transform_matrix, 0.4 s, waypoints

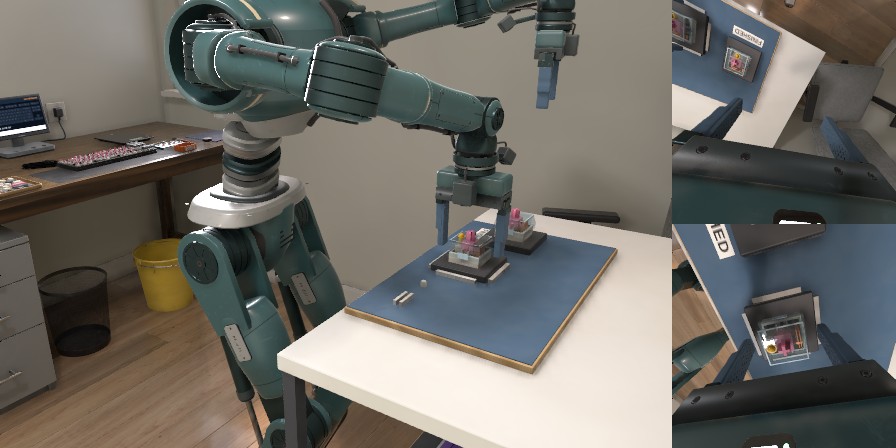R 430 -91 57, 0 0 -100, 98 -19 0, 88. L 500 185 260, 0 0 -100, 0 100 0, 110. Base. Camera 614 -1016 423, -39 85 -34, 91 41 -1
right matrix: 0.191 0.982 0.004 0.430 0.982 -0.191 0.005 -0.091 0.006 0.003 -1.000 0.057; gripper: 0.088
left matrix: -1.000 -0.001 0.001 0.500 -0.001 1.000 0.000 0.185 -0.001 0.000 -1.000 0.260; gripper: 0.110
base: 0.000 0.000 0.000

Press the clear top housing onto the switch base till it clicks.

right matrix: 0.198 0.980 -0.001 0.425 0.980 -0.198 0.003 -0.093 0.003 -0.001 -1.000 0.117; gripper: 0.100
left matrix: -1.000 -0.001 0.001 0.500 -0.001 1.000 -0.001 0.185 -0.001 -0.001 -1.000 0.260
